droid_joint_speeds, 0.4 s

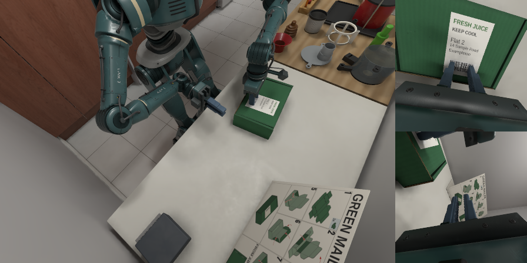R joints 38 49 -103 128 -55 -94 16, 387 -179 132, 99 -7 -8, 8 -1 100, 13. L joints 68 8 -85 86 63 -90 85, 442 -32 89, 9 2 -100, 13 -99 0, 30. Torso joints 401. Base. Camera 599 -526 710, -35 35 -87, 79 61 -8

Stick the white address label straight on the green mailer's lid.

[0.00, 0.01, 0.00, 0.00, 0.00, 0.01, 0.01, 0.88, 0.00, 0.00, 0.00, -0.01, 0.00, 0.00, 0.00, 0.72, -0.001, 0.000, 0.000, 0.000]
